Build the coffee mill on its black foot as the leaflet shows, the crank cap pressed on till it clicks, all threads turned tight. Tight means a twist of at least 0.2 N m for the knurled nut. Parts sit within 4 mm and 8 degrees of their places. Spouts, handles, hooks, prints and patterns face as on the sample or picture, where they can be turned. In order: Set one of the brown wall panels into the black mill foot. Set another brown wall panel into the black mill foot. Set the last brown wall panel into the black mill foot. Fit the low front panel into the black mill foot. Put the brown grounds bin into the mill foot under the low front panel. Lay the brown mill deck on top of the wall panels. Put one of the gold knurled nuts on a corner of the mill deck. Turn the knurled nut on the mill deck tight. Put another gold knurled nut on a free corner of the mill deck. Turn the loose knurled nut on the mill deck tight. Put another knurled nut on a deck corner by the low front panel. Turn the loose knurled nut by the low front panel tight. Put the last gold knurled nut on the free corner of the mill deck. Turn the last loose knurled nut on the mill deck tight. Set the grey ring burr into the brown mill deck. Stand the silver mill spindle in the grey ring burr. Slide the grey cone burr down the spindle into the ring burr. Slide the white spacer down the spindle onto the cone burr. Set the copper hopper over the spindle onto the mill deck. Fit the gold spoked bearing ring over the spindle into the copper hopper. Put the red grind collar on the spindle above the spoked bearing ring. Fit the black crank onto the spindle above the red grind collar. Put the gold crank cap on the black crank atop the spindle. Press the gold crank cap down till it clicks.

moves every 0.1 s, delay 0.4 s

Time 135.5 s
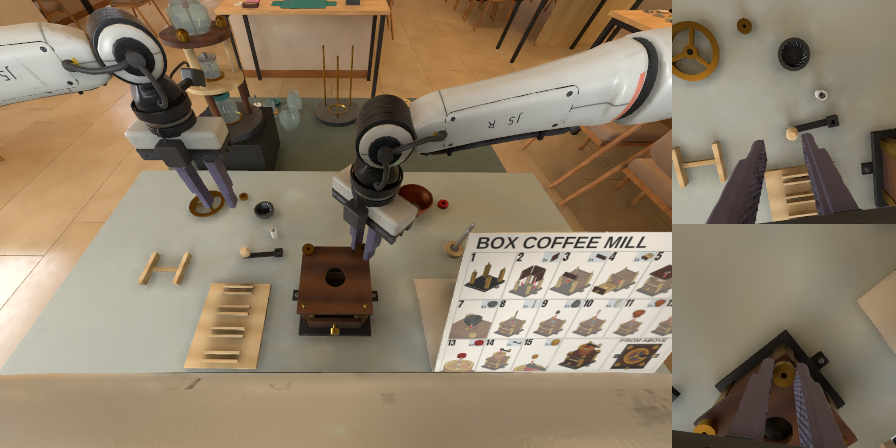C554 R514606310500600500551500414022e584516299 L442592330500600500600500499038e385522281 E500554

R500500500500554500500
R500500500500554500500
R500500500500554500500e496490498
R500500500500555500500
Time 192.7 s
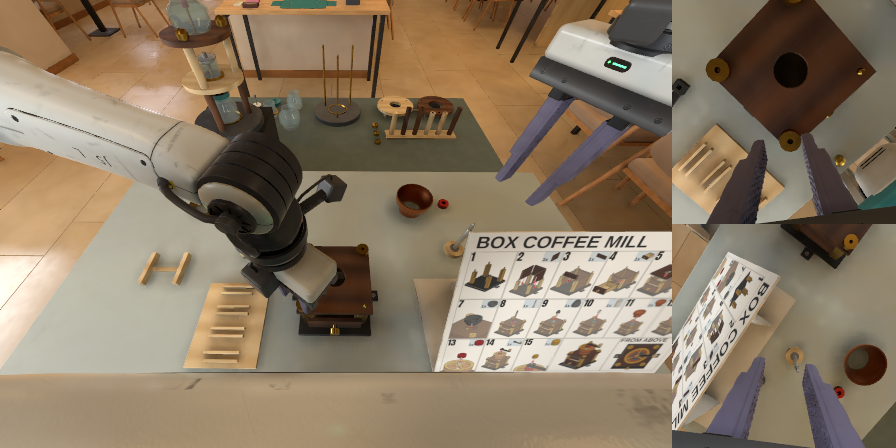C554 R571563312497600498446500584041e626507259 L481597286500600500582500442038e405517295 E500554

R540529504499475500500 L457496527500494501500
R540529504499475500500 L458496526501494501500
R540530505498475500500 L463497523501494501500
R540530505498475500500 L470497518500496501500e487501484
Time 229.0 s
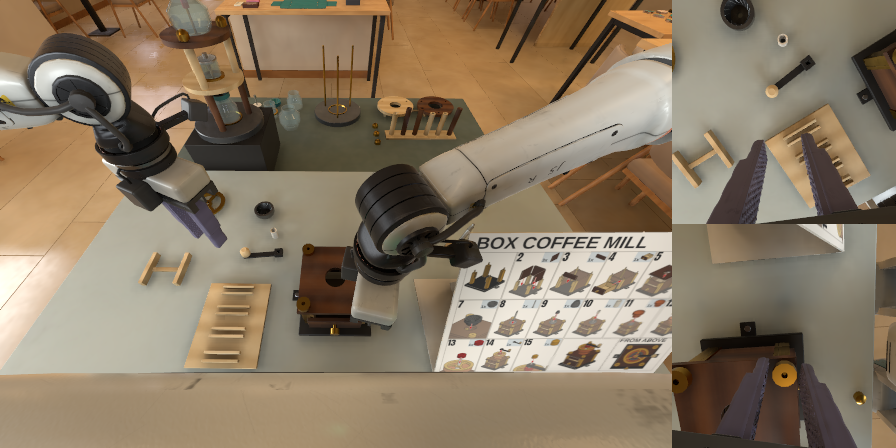C554 R513606283500600500497500400033e584517300 L442593310500600500591500459038e378520272 E500554

R500500500500450500500
R500500500500449500500
R500500500500449500500
R500500500500450500500e500500500
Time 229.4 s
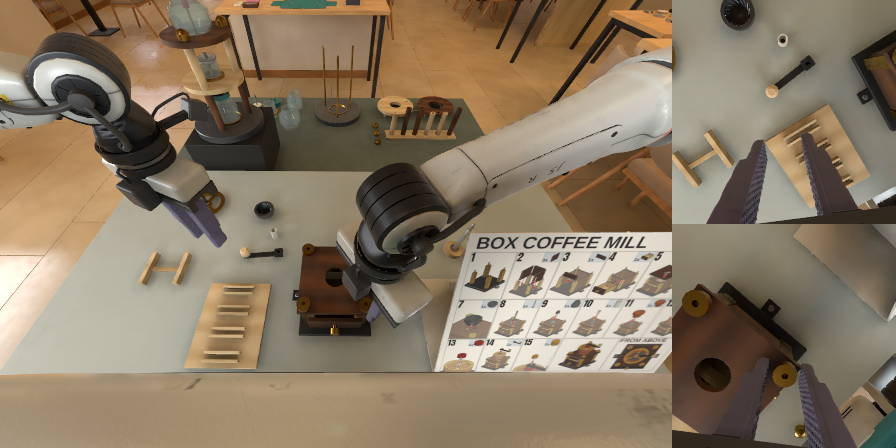C554 R513606283500600500568500427033e583517300 L442592310500600500591500459038e378520272 E500554

R500500500501450500500
R500500500501449500467
R500500500500449500500
R500500500500457500500e500500500
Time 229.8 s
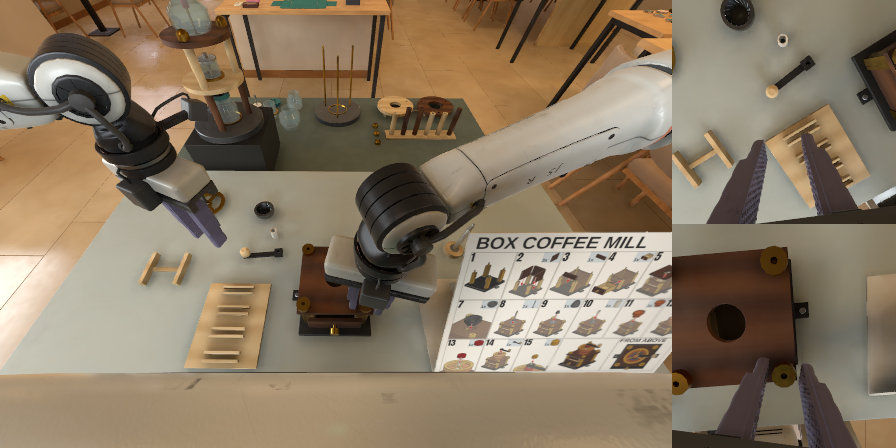C554 R513606283500600500600500496033e584518300 L442592310500600500591500459038e378520272 E500554

R500500500500494500500
R500500500500532500500
R500500500500549500500e499498500
R500500500500553500500
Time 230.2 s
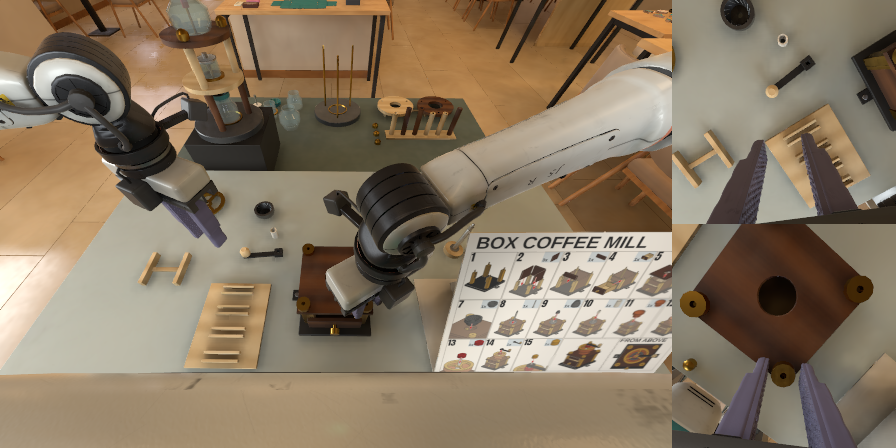C554 R513606283499600500575501566033e584519300 L442592310500600500591500459038e378520272 E500554

R500500500500553500500e498495499
R500500500499553500500
R500500500499553500500
R500500500500553500500
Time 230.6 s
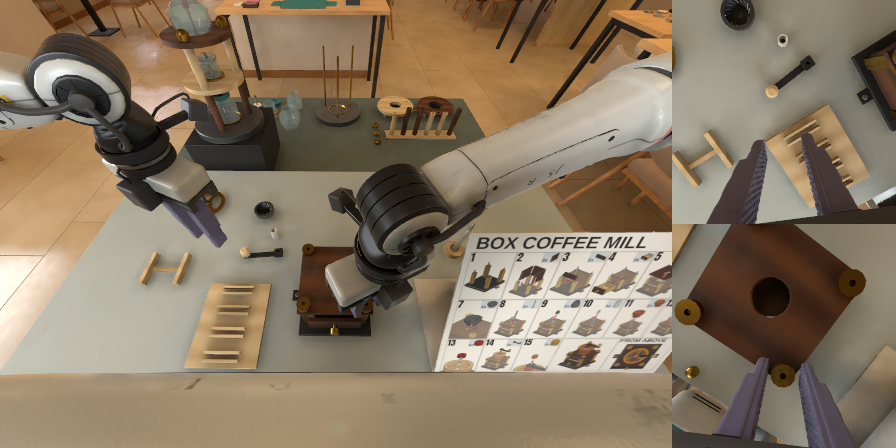C554 R513607283500600500597500525024e584519300 L442593310500600500591500459038e378520272 E500554

R500500500500553500500
R499500500500553500500e499496500
R499500500500553500500
R499500501500553500500
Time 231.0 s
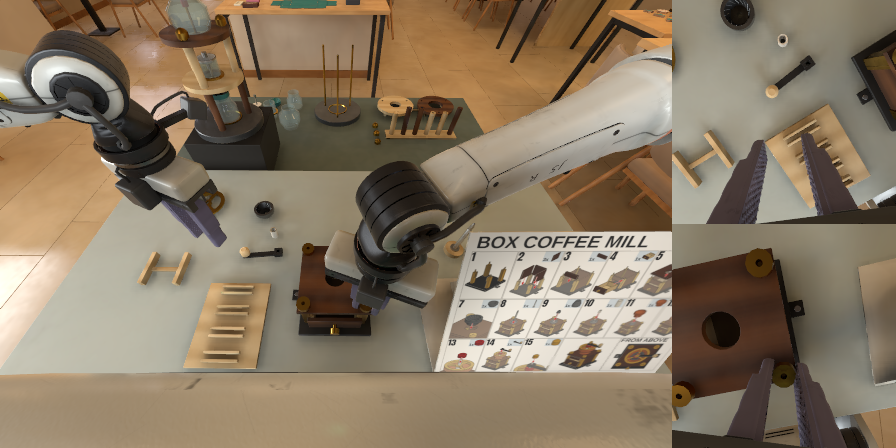C554 R513606283500600500585500447022e584517300 L442592310500600500591500459038e377520272 E500554

R499500501500553500500
R499500501500553500500e500496500
R499500501500553500500
R499500501500553500500
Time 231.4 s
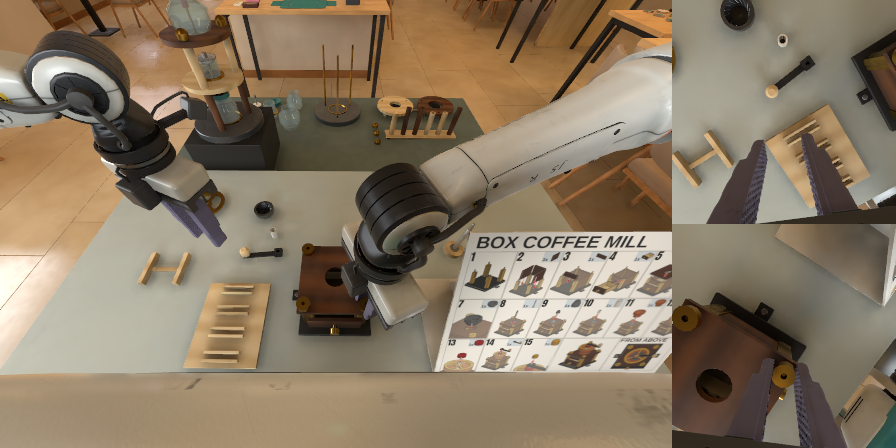C554 R514606282500600500519500402022e583516300 L442592310500600500591500459038e377520272 E500554

R499500502500553501500e500497499
R499500502500553501500
R499500502500553500500
R500500502500549500500
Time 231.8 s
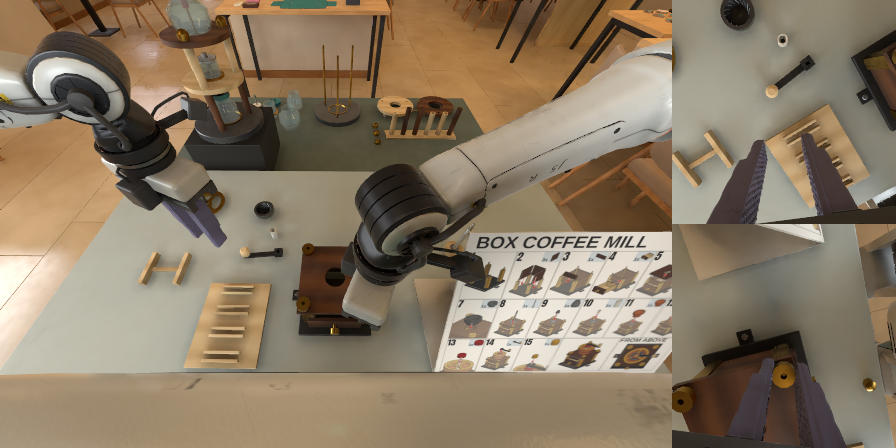C554 R514606282500600500442500419022e583516300 L442592310500600500591500459038e378520272 E500554

R500500502500530500500e500496499
R500500502500511500500
hold
hold
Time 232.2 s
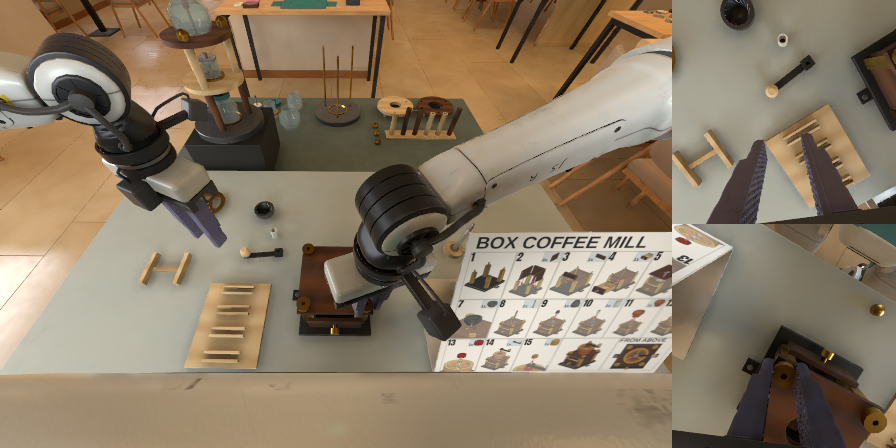C554 R513606282500600500401500485022e583515300 L442592310500600500591500459038e378520272 E500554

R500500502501501500515
hold
hold
hold
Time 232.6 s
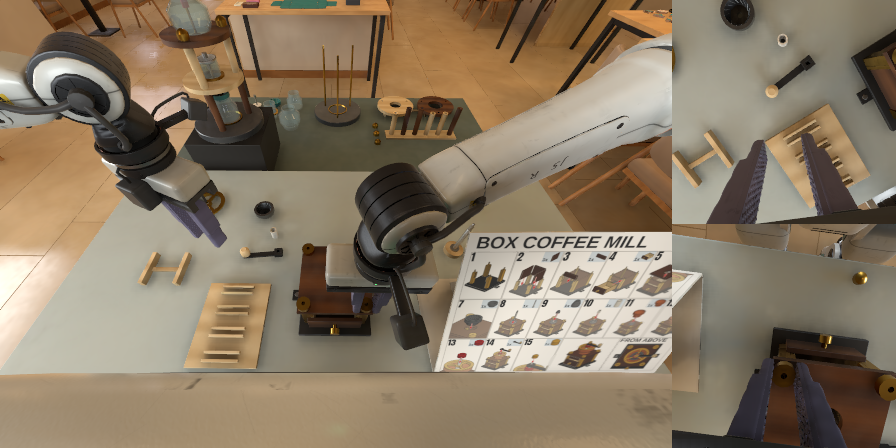C554 R513606282500600499400500502022e582514300 L442592310500600500591500459038e378520272 E500554

hold
hold
R500494500 L501504508500499500534
R501483500 L504512522500498500500
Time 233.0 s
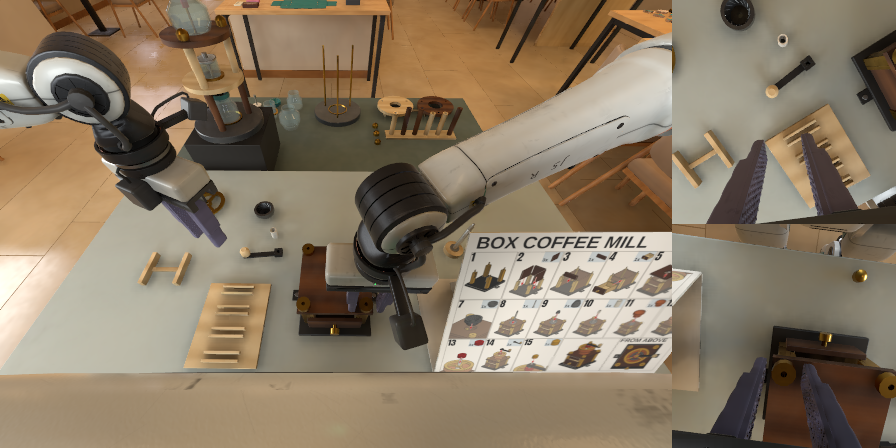C554 R513606283500600500400500503037e582514299 L442592310500600500591500459038e378520272 E500554

R504472502 L507520534500497500500
R509463506 L508525542500496500500
R515459510 L508526546501495500500
R520459513 L508526547501495500500
R523460514 L509526547501496500500
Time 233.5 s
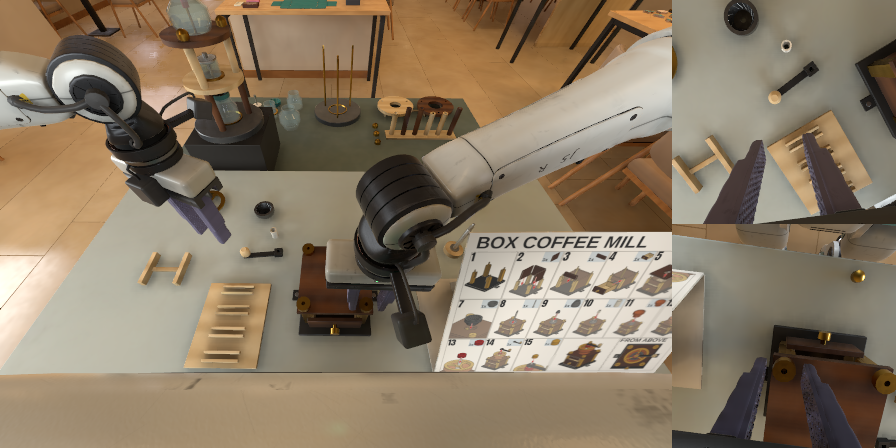C554 R514601283500600500400500503037e585510298 L443596316500600500592500461063e382522277 E500554

R524460515 L509527548501496500500
R524461515 L508525545501496500500
R525462516 L507521539502496500500
R529468518 L505514527502497500500
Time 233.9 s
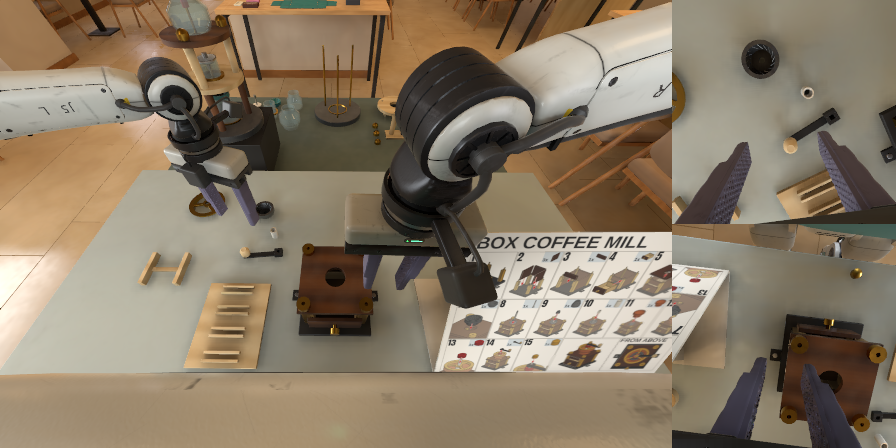C554 R521583288499600500400499503037e597504289 L447608336500600499595500468072e393527289 E500554

R534479521e522502481 L502506512
R539489524 L501501503e501497501
R541495526
R539499524
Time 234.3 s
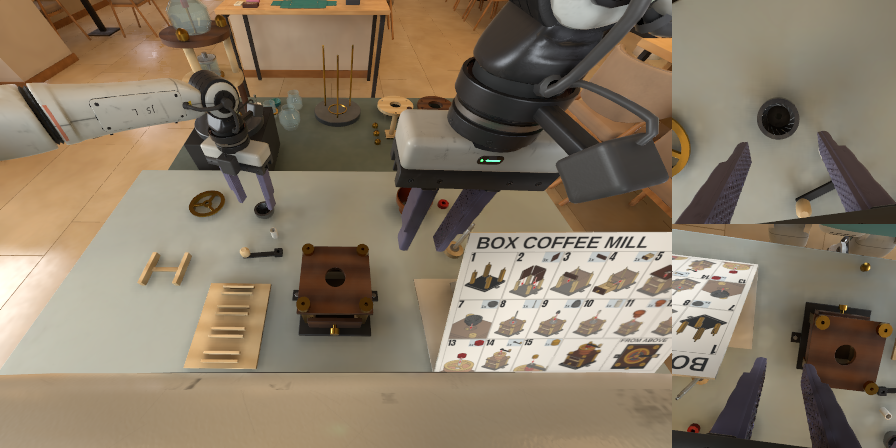C554 R532566295499600500400499503037e608502280 L450618354500600499596500473072e406534297 E500554

R533500521
R522499515
R509499506
R502500501
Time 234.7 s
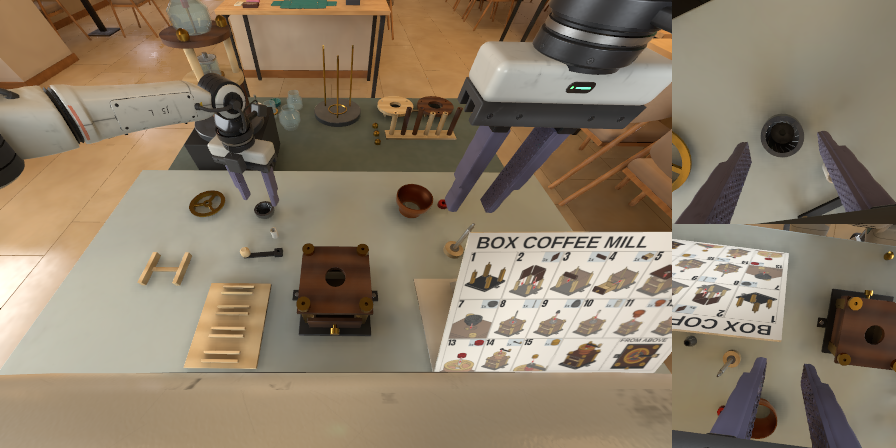C554 R550561305499600500400499503037e618507273 L451619356500600500596500474072e407533298 E500554

hold
hold
L499512500
L497524500
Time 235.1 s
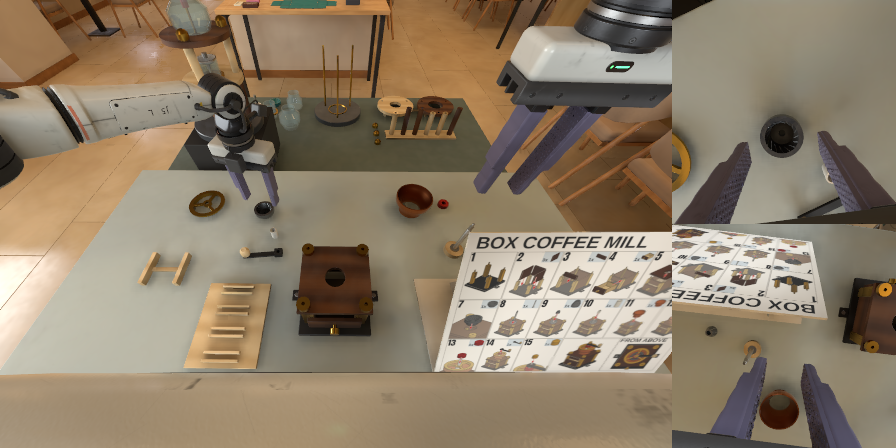C554 R557561310499600500400499503037e620509271 L451619356500600500596500474072e407533298 E500554

L498527500
L499521501
L500512500
hold
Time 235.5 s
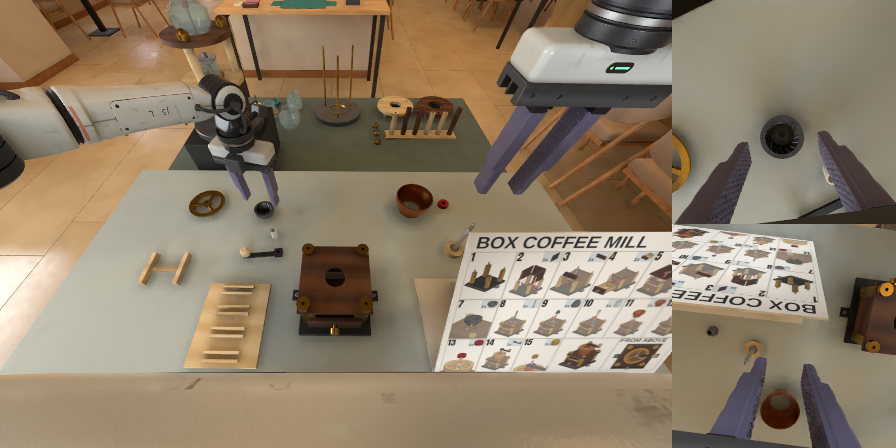C554 R558561310500600500400500503037e620509271 L450622356500600500597500474072e407536298 E500554

hold
L500500500500500499460
L500500500500500499460
L500501500500500500460
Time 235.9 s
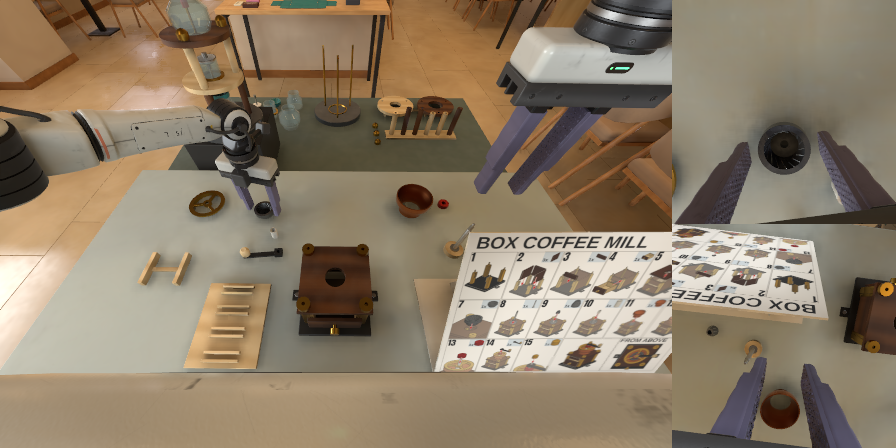C554 R557561310500600500400500503037e620509271 L450630356500600500596500474072e408539298 E500554

hold
L500500500500500500460
L500500500500500500490
L500500500500500500490
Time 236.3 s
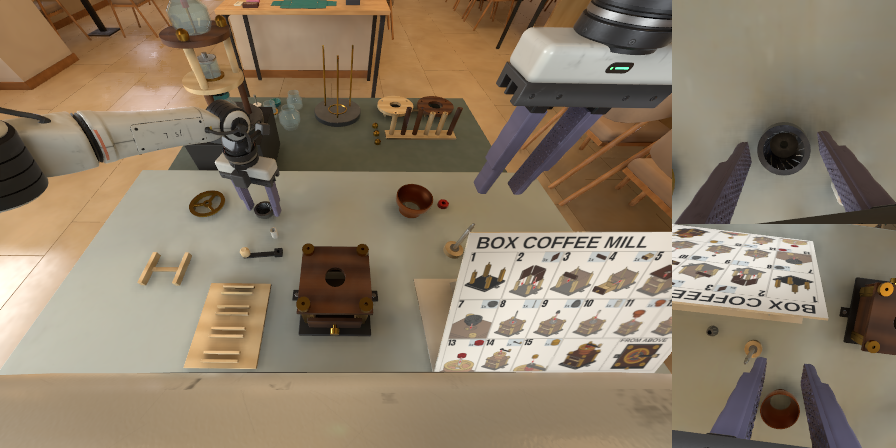C554 R557561310500600500400500503037e620509271 L450630356501600500596499474072e408539298 E500554

L500500500500500500490
hold
hold
hold
hold
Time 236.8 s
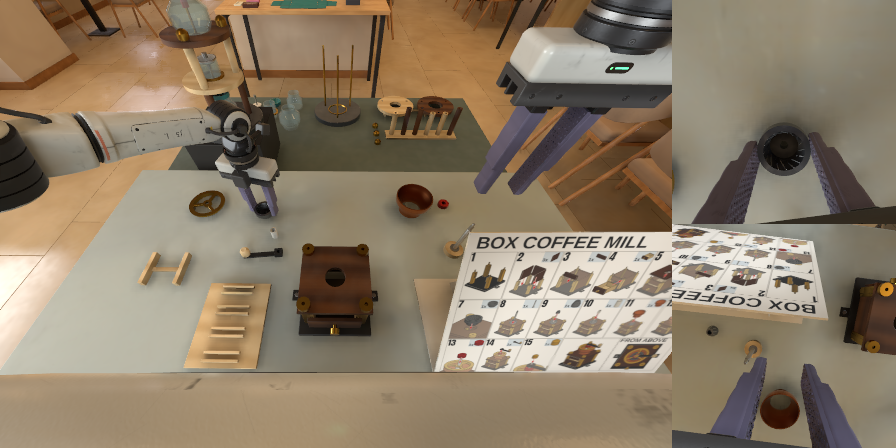C554 R557561310500600500400500503037e620509271 L450630356500600500596500474053e408539298 E500554

L502486497
L506472492
L514467483
L522468474
L526470470
L527472468499500500500
L527473468e501482499
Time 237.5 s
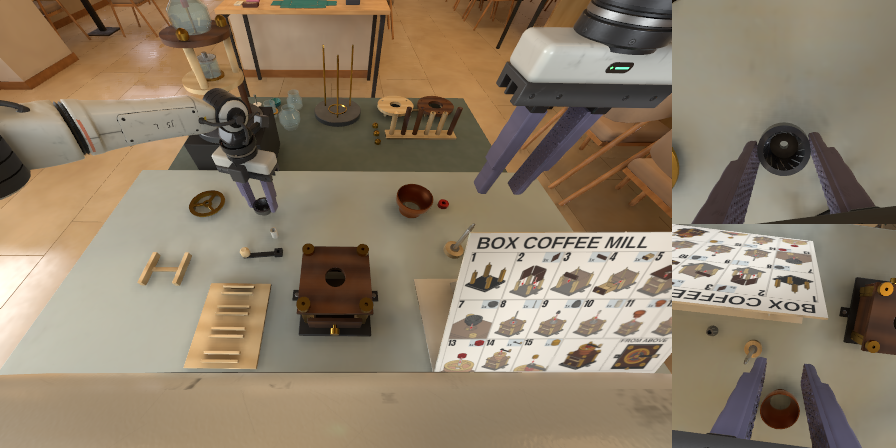C554 R558561310500600500400500503037e620509271 L453621352500600500596500474053e405534297 E500554

L527473468e504480500
L528474468
L528474467
L528478466
